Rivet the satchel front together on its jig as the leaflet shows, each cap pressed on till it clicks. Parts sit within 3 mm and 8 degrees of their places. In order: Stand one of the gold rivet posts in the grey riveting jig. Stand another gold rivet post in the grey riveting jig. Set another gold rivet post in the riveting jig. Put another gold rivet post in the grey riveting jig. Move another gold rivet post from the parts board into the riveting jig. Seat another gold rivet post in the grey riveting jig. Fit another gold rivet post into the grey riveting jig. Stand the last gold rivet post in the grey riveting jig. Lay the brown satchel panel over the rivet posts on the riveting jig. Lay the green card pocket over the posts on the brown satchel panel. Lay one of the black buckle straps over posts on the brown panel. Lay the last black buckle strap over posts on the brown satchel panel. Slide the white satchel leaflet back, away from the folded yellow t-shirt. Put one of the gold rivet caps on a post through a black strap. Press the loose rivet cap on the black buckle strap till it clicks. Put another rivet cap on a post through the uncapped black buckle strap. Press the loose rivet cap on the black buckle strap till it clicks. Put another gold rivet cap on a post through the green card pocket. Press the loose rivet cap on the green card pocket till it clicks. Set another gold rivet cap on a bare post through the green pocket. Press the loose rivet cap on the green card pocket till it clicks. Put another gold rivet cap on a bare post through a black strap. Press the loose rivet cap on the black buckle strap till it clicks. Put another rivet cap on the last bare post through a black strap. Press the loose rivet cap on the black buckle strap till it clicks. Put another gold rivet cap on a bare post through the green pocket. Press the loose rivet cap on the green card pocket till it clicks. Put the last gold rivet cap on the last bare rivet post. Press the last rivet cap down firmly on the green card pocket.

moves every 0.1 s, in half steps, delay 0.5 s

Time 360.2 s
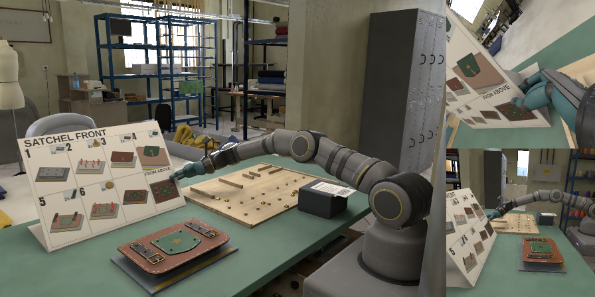C513 R459591514427512433446550568002t513530604i518544605m503544605e560556471

Rt500499500i500503500
hold
hold
hold
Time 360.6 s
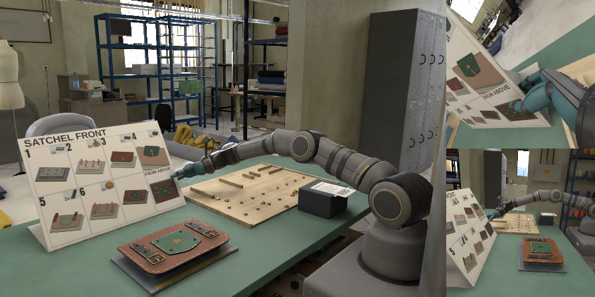C513 R459591514427512433446550568024t513520604i518556605m503556605e560556471

R506496506
R515496513
R526494524
R536494531
R545492535502498500500
R551492534504496502500
R550490525512490501500
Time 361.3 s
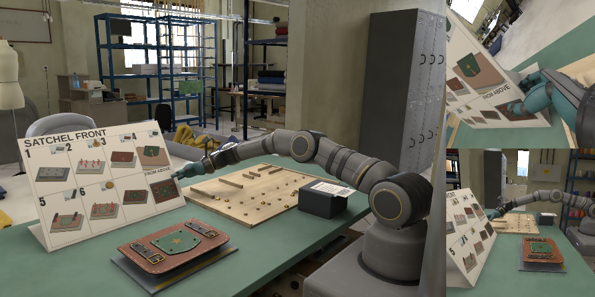C513 R459591515427512433446550568031t513517604i518561605m503561605e560556471

R549490509522484500500
R544488493530478500500
R543488483534474500500
R541490481534472500500
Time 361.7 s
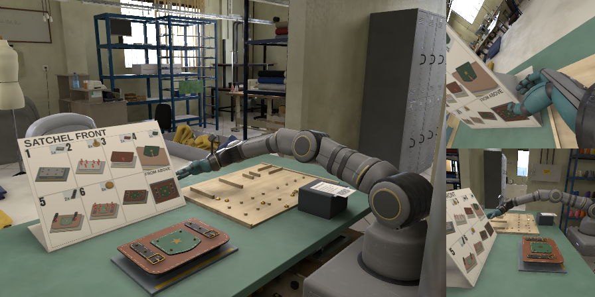C513 R466590520427513433446550568031t513517604i518561605m503561605e564556474

R539490479534472500500
R537490481536472499500
R535492483536472499500
R531496488536472499500
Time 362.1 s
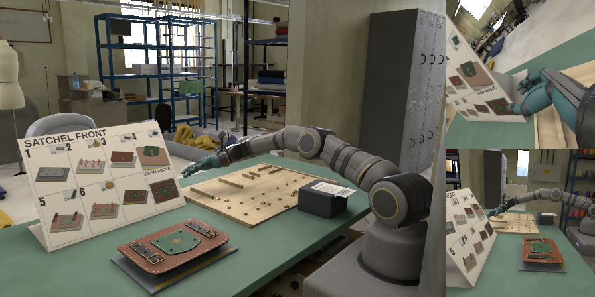C513 R474589522433520429440542568031t513517604i518561605m503561605e567554475

R527500490534472500500
R526502492534472500500
R524502494534472500500
R522504494536474501500
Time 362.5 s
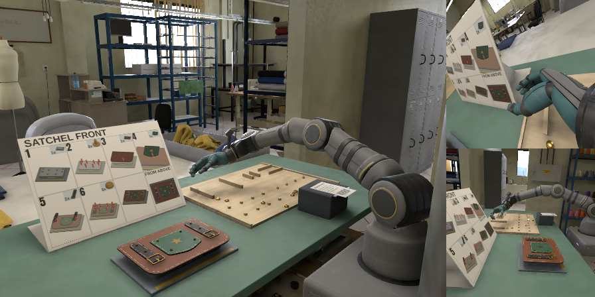C513 R481587518445536425429527565031t513517604i518561605m503561605e570548474

R522504494536474501500
R520506495534474500500
R520506497534472500500
R518508497534472500500
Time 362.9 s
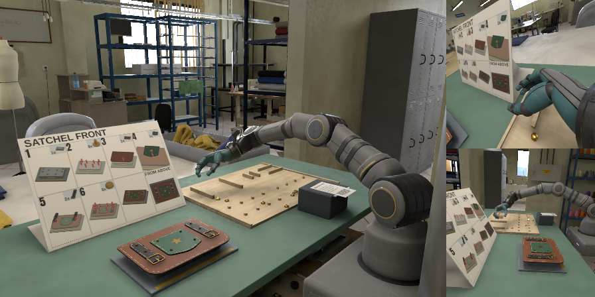C513 R486588516458553426419514556031t513517604i518561605m503561605e572545474

R518508499536472499500
R518508497536474499500
R518508497536474499500
R518508497534474500500
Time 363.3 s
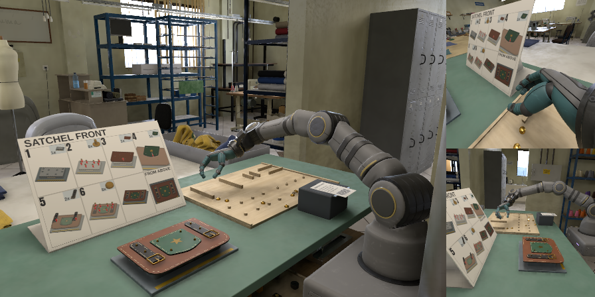C513 R491589515469569434410502544031t513517604i518561605m503561605e572543473

R518510497534472500500
R518510497534472500500
R520510497536472499500
R520508497536474499500
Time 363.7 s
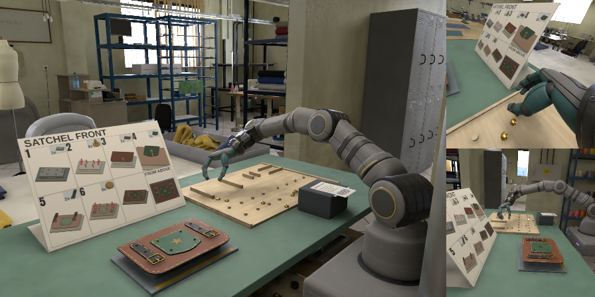C513 R494591515480582446404494528031t513517604i518561605m503561605e573542472

R520510495536474499500
R518510495534474500500
R518510497534472500500
R518508497530476500500
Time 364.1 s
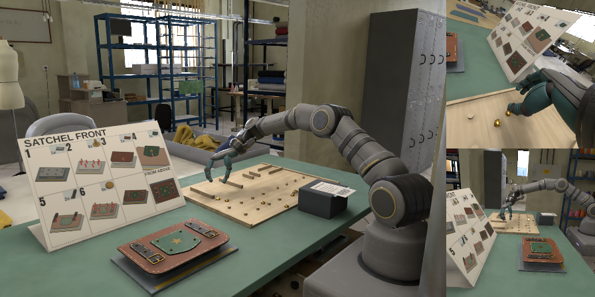C513 R498594515488593465401490507031t513517604i518561605m503561605e574537470

R514506497524482500500
R510504497516488501500
R504502500508494499500
hold
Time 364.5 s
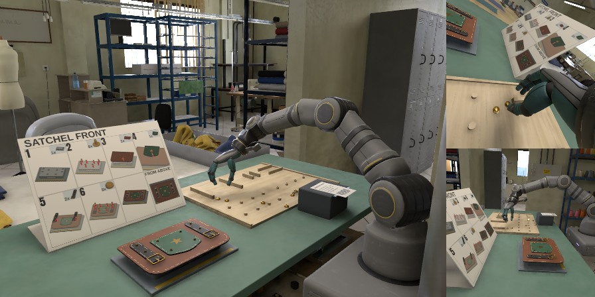C513 R501596515492598482401490491031t513517604i518561605m503561605e575533468

hold
hold
hold
hold
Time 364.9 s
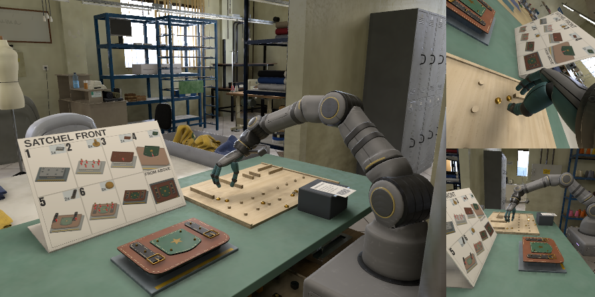C513 R504597515493600497403493477031t513517604i518561605m503561605e577530466

R500500500
R500500498
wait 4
Rt500497501i500504501m500497498
Rt499489502i498513502m500486489
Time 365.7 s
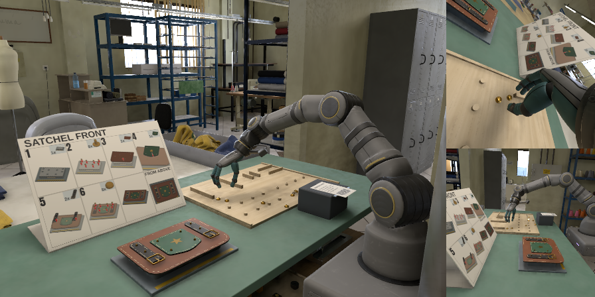C513 R504597515494600498403493476031t513517604i518561605m503561605e577530466

Rt499479500i496522500m501476473
Rt500477498i495522497m502481466
Rt501483497m501491471
hold
Rm500500493
Ri500503499
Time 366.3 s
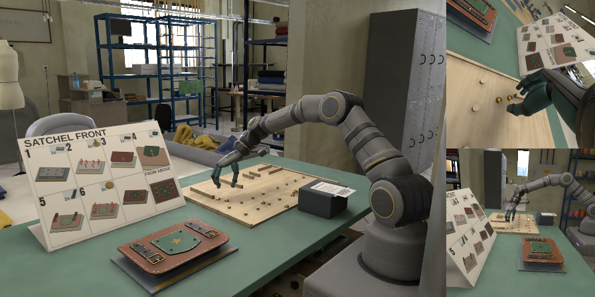C513 R504597515494600498403493476035t513513606i517567607m503556601e577530465

hold
R500508502t500508501i500495501
R500530502t500512497i500488494
R500544500t499515491i500488492
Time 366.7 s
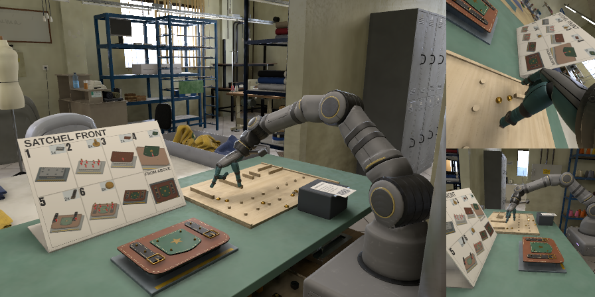C513 R504597515494600498403493476058t513491604i513586605m505537565e577530465

R502536500t499513487i500491488
Rt500510490i500492490
Rt501510494i501490494
Rt501510498i501490498
